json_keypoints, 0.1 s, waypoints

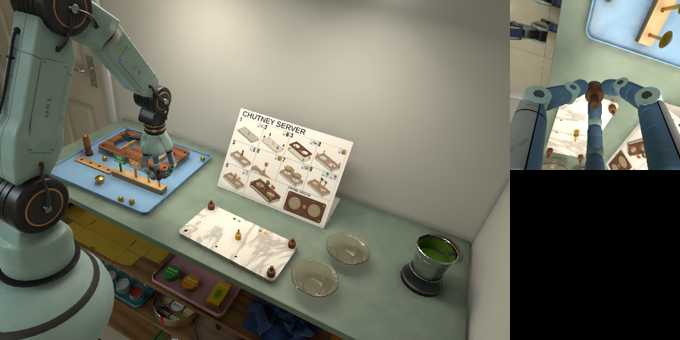R 371 4 170, 0 2 -100, 98 -17 0, 18, tips 0 -17 146, 14 8 146, -15 8 146. Base. Camera -316 -653 831, 74 36 -56, 48 -88 7
{"arm": {"points": [371.2, 2.6, 290.0, 352.3, 7.8, 170.1, 389.9, 1.2, 169.9], "thumb": [0.0, -17.4, 145.8], "index": [14.3, 8.3, 146.1], "middle": [-15.0, 8.3, 146.1]}, "base": [0.0, 0.0, 0.000]}

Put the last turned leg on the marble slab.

{"arm": {"points": [352.2, -79.6, 242.8, 340.1, -75.7, 122.9, 363.5, -82.4, 122.8], "thumb": [0.0, -3.7, 138.9], "index": [-4.3, -2.2, 135.0], "middle": [3.0, -1.9, 135.2]}, "base": [0.3, -0.2, 0.001]}
